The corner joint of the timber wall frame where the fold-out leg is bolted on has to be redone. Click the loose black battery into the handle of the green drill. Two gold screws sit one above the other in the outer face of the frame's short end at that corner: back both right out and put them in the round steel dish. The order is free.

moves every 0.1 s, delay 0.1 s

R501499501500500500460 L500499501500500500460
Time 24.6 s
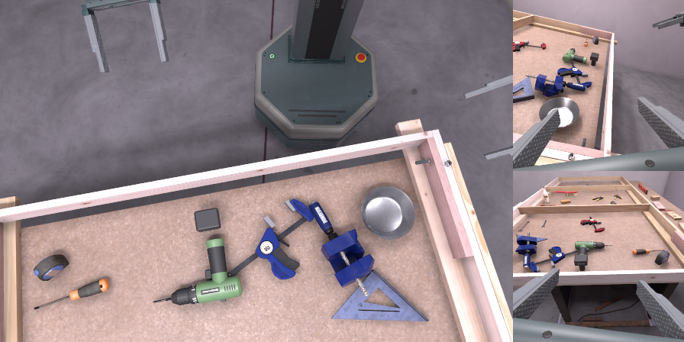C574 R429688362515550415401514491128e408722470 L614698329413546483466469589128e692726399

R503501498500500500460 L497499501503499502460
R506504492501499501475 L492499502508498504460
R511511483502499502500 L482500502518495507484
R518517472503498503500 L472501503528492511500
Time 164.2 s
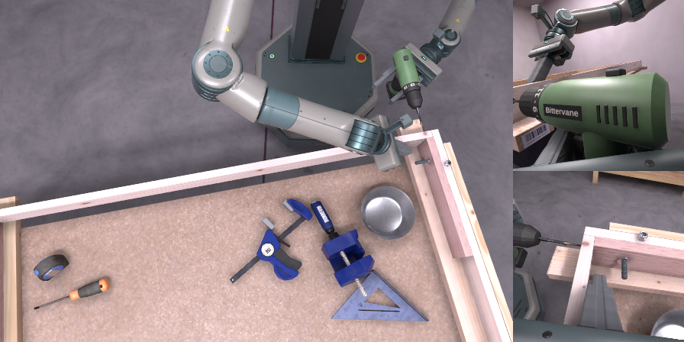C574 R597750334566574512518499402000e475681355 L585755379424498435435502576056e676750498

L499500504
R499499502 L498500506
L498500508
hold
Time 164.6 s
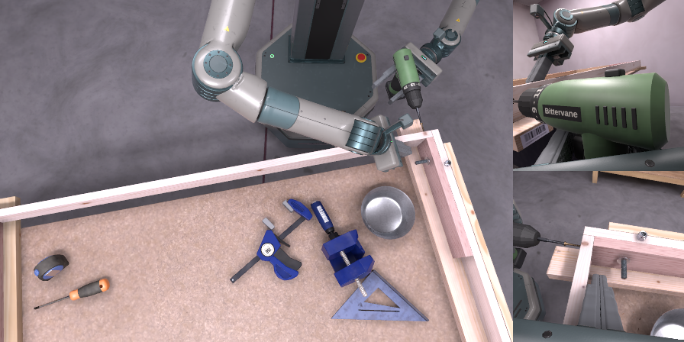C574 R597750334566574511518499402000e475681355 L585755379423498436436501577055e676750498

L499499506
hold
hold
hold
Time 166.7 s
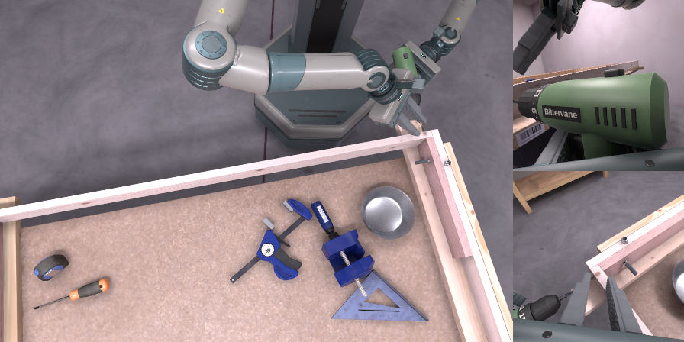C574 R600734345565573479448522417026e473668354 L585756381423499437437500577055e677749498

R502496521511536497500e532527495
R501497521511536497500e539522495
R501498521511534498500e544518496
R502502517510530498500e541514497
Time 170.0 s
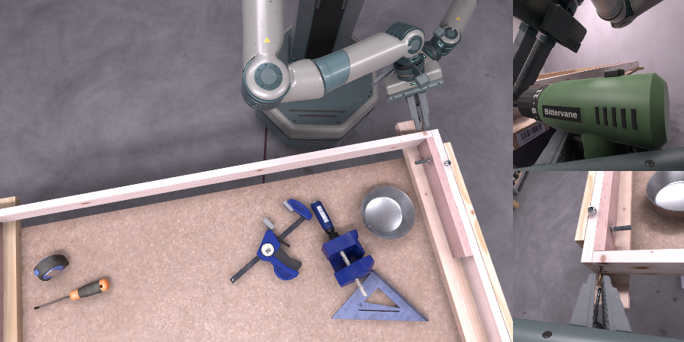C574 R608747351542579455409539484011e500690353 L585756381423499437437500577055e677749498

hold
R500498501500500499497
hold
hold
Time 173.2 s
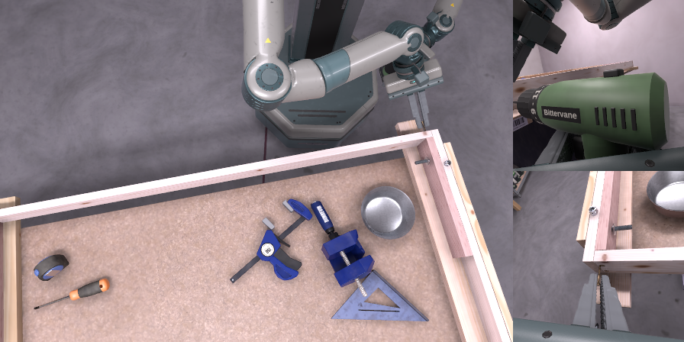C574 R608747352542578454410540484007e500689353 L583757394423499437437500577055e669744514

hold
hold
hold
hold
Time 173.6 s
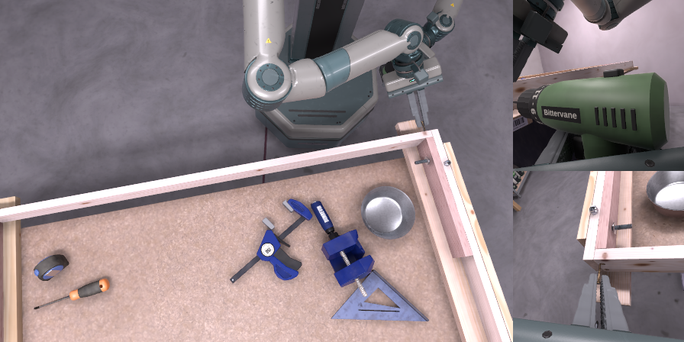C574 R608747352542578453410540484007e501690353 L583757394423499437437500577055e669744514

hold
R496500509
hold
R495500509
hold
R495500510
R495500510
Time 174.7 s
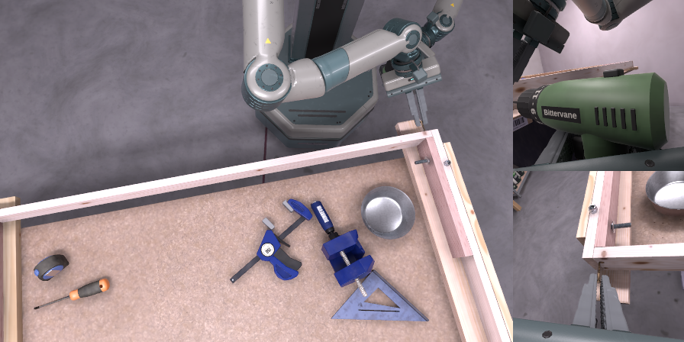C574 R607747353542578453410540484007e500690353 L583757394423499437437500577055e669744514

R497500507
R498500505
R499500504
R499500503
R499500502501500501511
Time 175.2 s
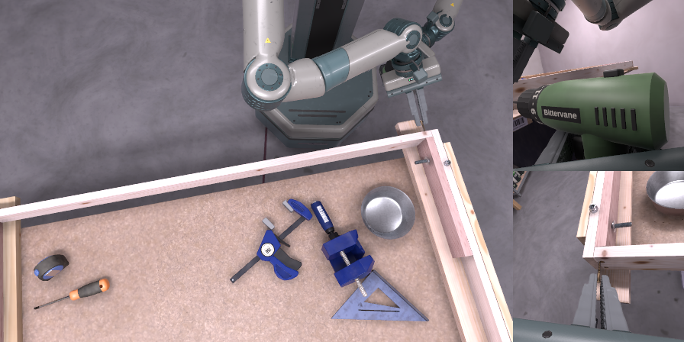C574 R608747353542578454410540484007e500690353 L583757395423499437437500577055e669744514

hold
hold
R499499500
hold
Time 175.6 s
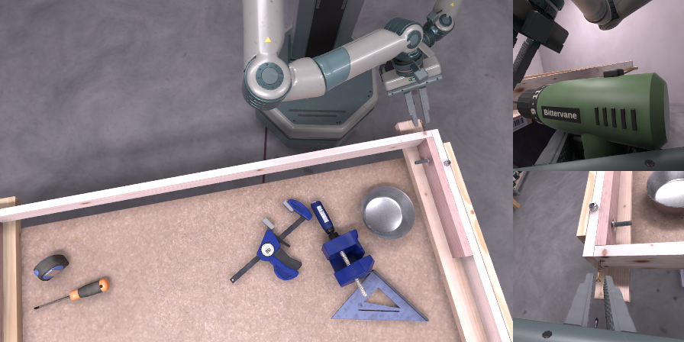C574 R607747354542579455409539484018e501690353 L583757395423499437437500577055e669744514

hold
R499499500 L499499502
R500500497
R501501495
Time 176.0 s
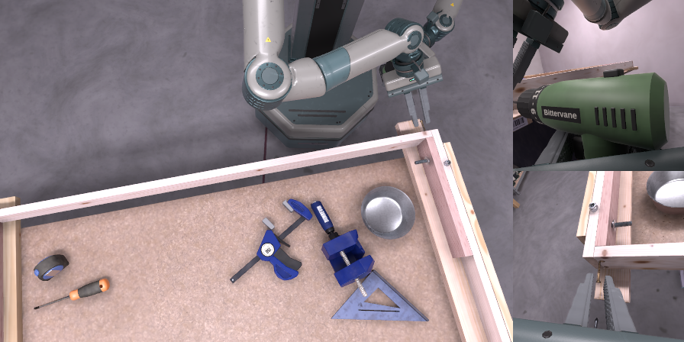C574 R608747353542579455409539484018e501690353 L583757394423499437437500577055e669744514

R501501494
R501501494
hold
R500500498
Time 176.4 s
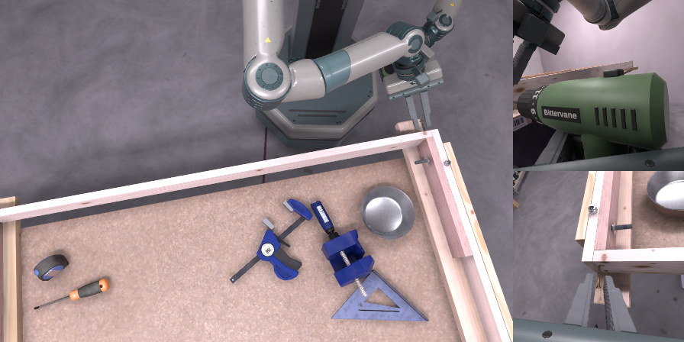C574 R608748351542579455409539484018e501690353 L583757395423499437437500577055e669744514

hold
L500499501
hold
hold
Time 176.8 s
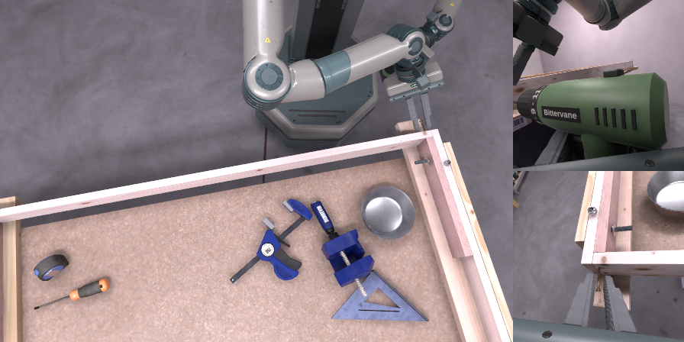C574 R608748350542579455409539484018e501690353 L583757395423499437437500577055e669744514

hold
hold
hold
hold
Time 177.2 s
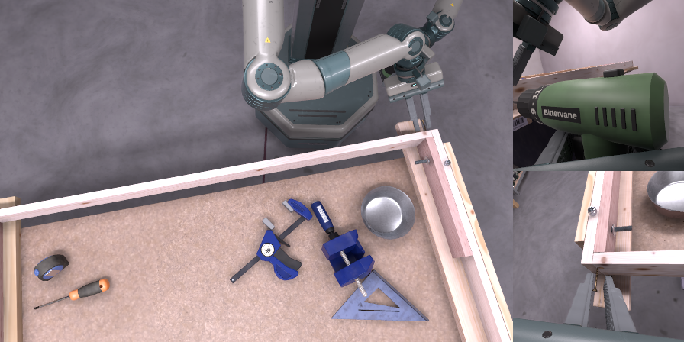C574 R608748350542579455409539484018e500690353 L583757394423499437437500577055e669744514

hold
hold
hold
hold
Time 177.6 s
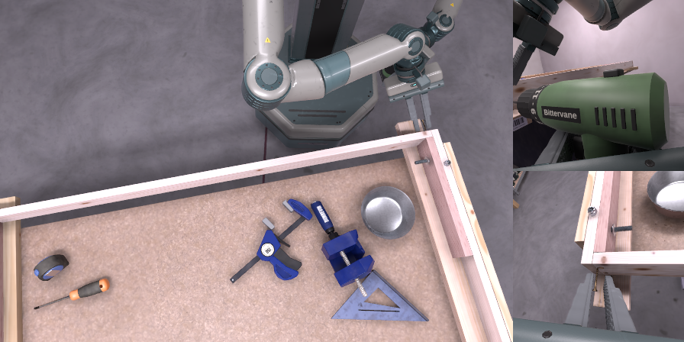C574 R608748350542579455409539484018e500690353 L583757394423499437437500577055e669744514

hold
hold
hold
hold
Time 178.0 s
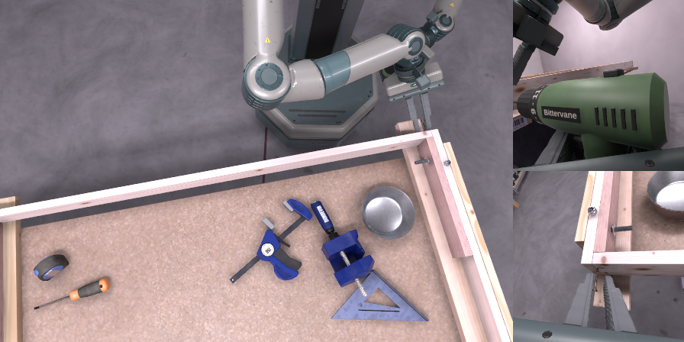C574 R608748350542579455409539484018e500690353 L583757394423499437437500577055e669744514

hold
hold
hold
hold
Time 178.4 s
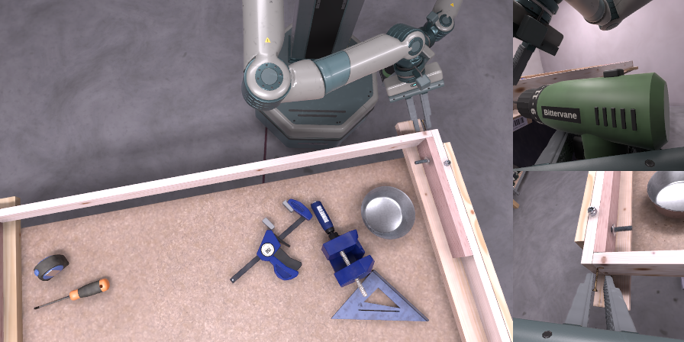C574 R608748350542579455409539484018e500690353 L583757395423499437437500577055e669744514

hold
hold
hold
hold
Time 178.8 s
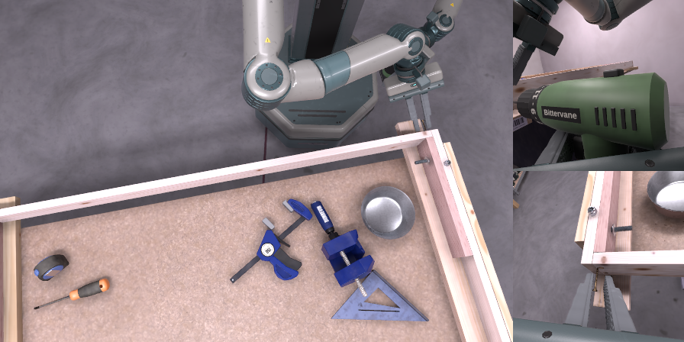C574 R608748350542579455409539484018e500690353 L583757395423499437437500577055e669744514

hold
hold
hold
hold
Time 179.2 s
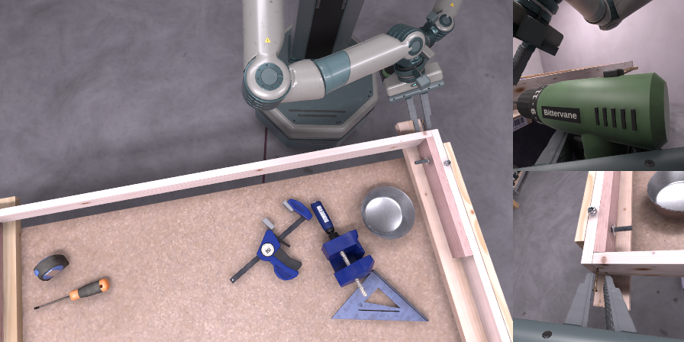C574 R608748350542579455409539484018e500690353 L583757394423499437437500577055e669744514

hold
hold
hold
hold
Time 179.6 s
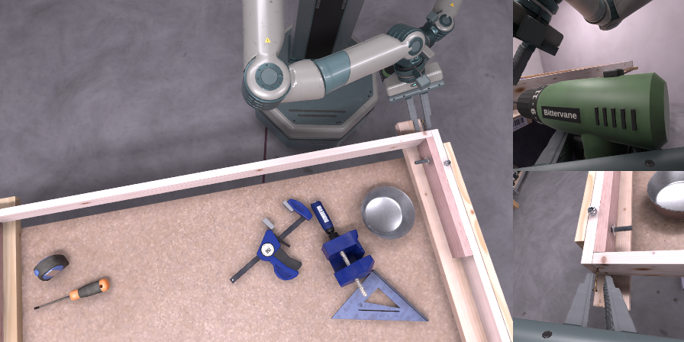C574 R608748350542579455409539484018e500690353 L583757394423499437437500577055e669744514

hold
hold
hold
hold
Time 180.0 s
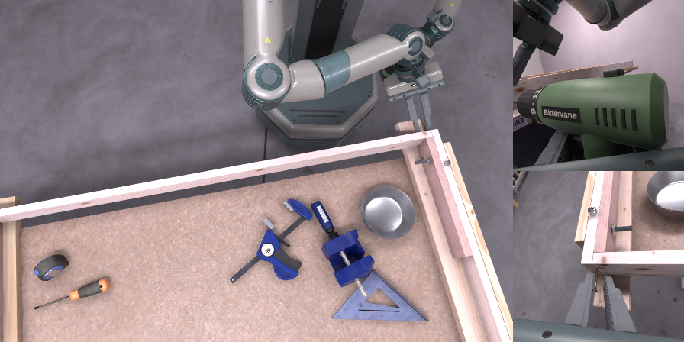C574 R608748350542579455409539484018e500690353 L583757394423499437437500577055e669744514

hold
R499498501500500500482
hold
R498499501500500500500
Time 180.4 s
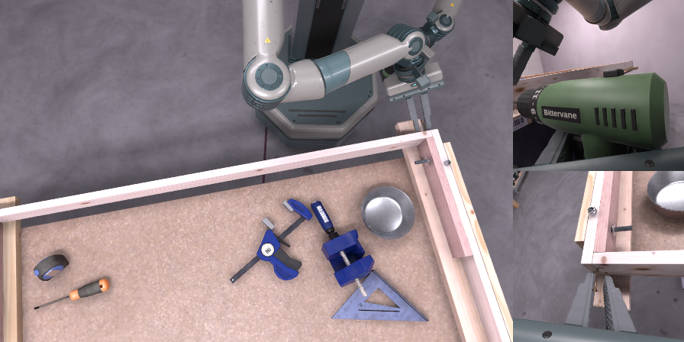C574 R609748350542579455409539484007e501690353 L583757395423499437437500577055e669744514

R498499501
hold
hold
R499499501
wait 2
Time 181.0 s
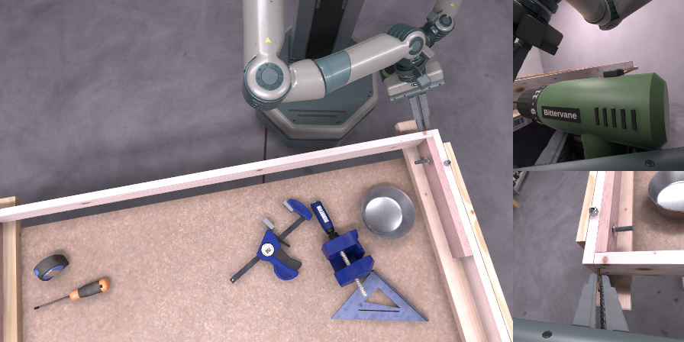C574 R609748351542579455409539484007e501690353 L583757394423499437437500577055e669744514

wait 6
R498499502
R498499504
R497499505
R497499507
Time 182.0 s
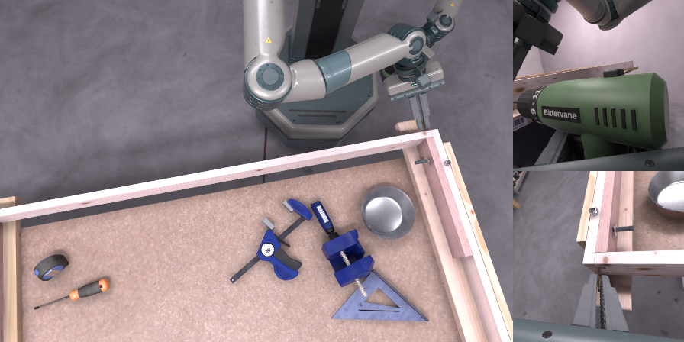C574 R609748351542579455409539484007e501690353 L583757394423499437437500577055e669744514

R497499509
R496500510
R496500511e502498500
hold
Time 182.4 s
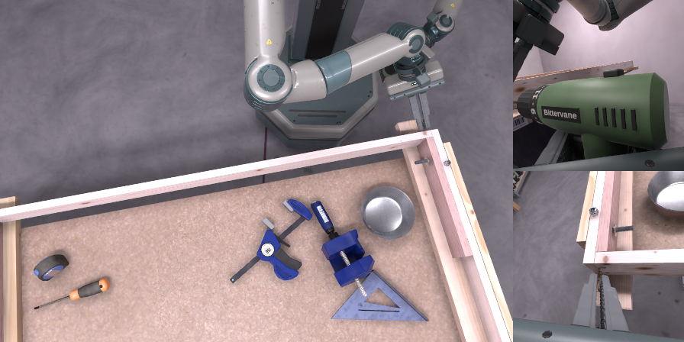C574 R609748351542578453409540485007e501691353 L583757394423499437437500577055e669744514

R496499511
hold
hold
hold
L499499498503499498500
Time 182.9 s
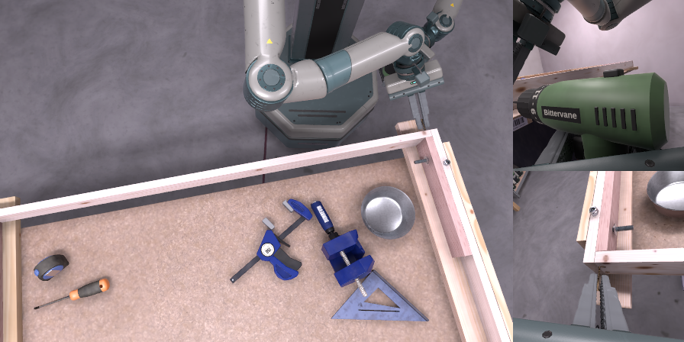C574 R609748351542578453409539485007e501690353 L583757394423499437437500577055e669744514

L498500492505498499500
L498500485506497499500
R498500508 L499501480507496499500
L501501478
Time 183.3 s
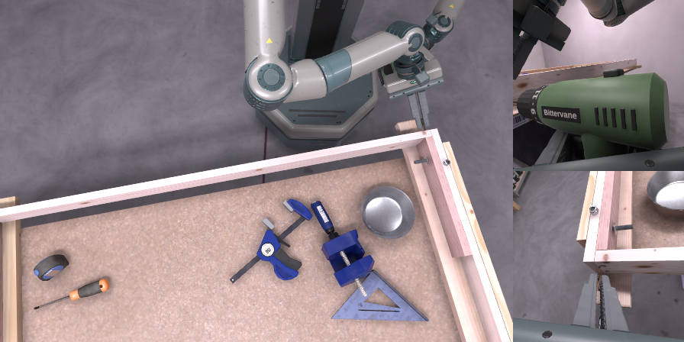C574 R608748352542578454409539484007e501690353 L582758391424501435435495576055e673745510

L504501477503498499500
L505502477
L505502478
L505503481
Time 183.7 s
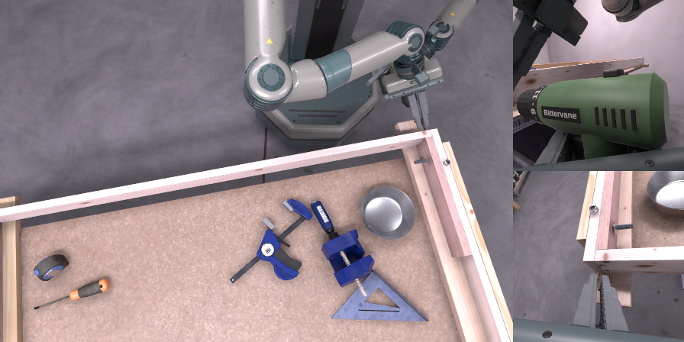C574 R608748352542578454409539485007e501690353 L582758382426503433433492574055e682746496

L505502485
L504502491
hold
hold
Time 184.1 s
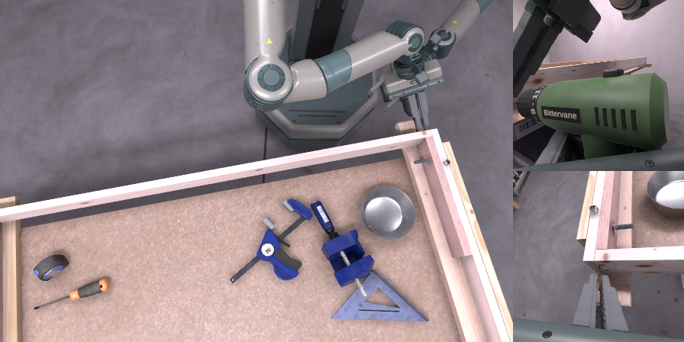C574 R608748352542578454409539484007e501690353 L583759376426503433433492574055e686747488

L502501502
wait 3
R498499507
R498499508
hold
hold
R498499509
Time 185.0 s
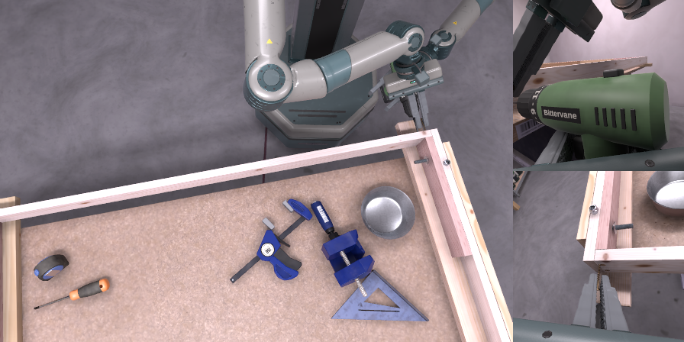C574 R608748352542578454409539485007e501690353 L584759375426503433433492574055e686747487

hold
hold
hold
R498499510
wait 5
R498499511
hold
hold
hold
R497499511
hold
R497499512
hold
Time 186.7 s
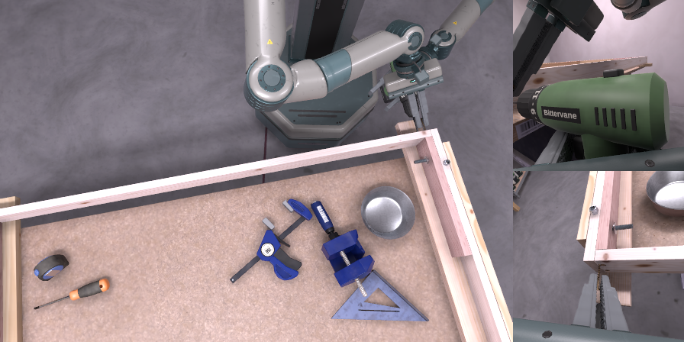C574 R608747352542578453409539485007e501690353 L584759375426503433433492574055e686747487

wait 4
R498499512
hold
hold
hold
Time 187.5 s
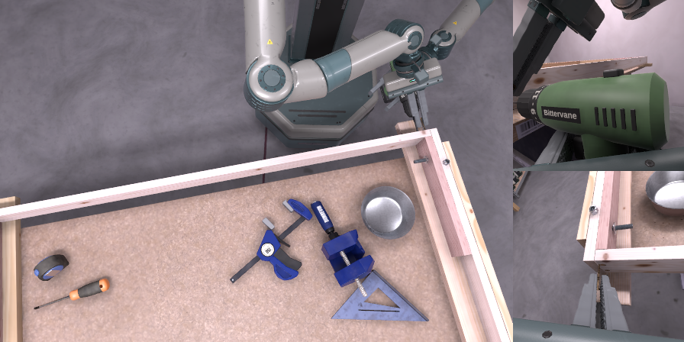C574 R608747353542578453409539485007e501690353 L584759375426503433433492574055e686747487

hold
R498499512
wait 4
R498499513
hold
hold
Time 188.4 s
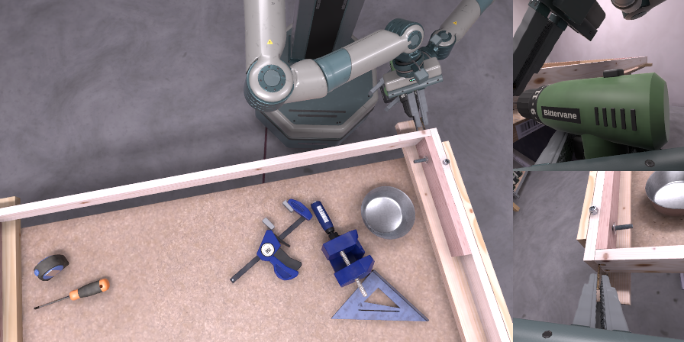C574 R608747353541578453409539485007e502690353 L584759375426503433433492574055e686747487

hold
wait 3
L502501502
L502502501
hold
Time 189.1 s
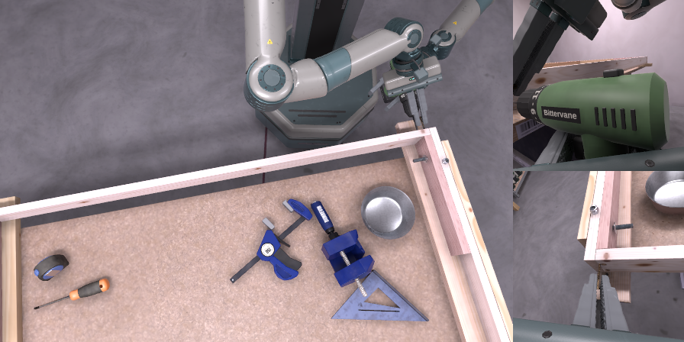C574 R608747354541578453409539485007e502690353 L584759375426503433433492574055e686747487

L502502501
L502502501
L502502501
L501502501
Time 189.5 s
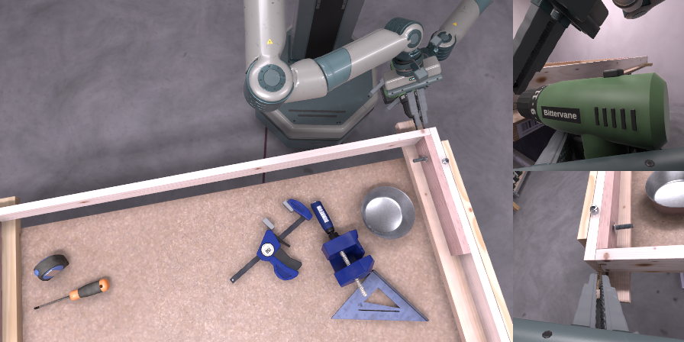C574 R608747354541578453409539485007e502690353 L584759375426503433433492574055e685748488

hold
hold
hold
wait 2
L501499502
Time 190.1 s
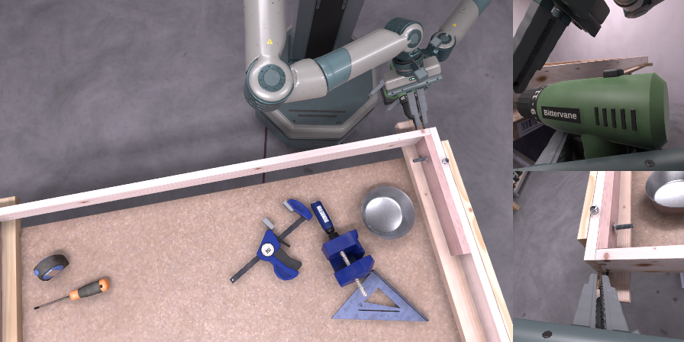C574 R608747354541578453409539485007e502690353 L584760374426503433433492574055e684749488

L502499501
L502499500
L502500499
L502500499
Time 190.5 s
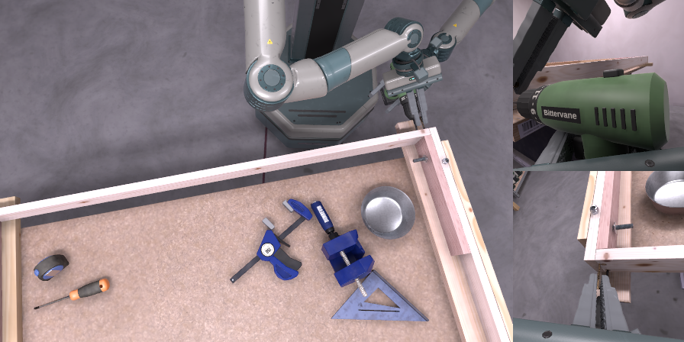C574 R608747354541578453409539485007e502690353 L584759374426503433433492574055e685748486

L502501498
L502500498
L503500497
R499499511 L503500497
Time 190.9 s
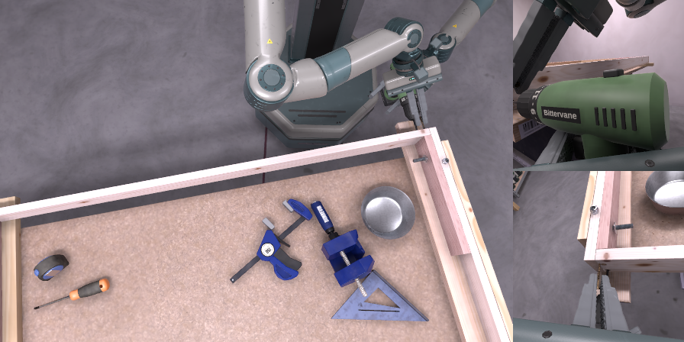C574 R608747354541578453409539485007e502690353 L584760373426503433433492573055e686748485

L503500496
R499499512 L503500495
R499500513 L504500495
R499500513 L504500494
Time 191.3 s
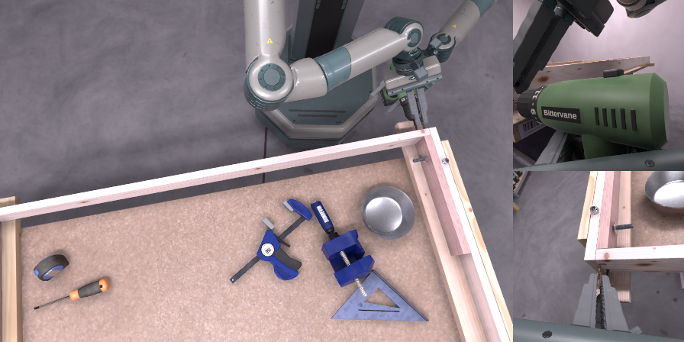C574 R608747354541578453409539485007e502690353 L584760373427503432432492573055e686748485

R499500513
hold
L504500494
hold
R499499511
hold
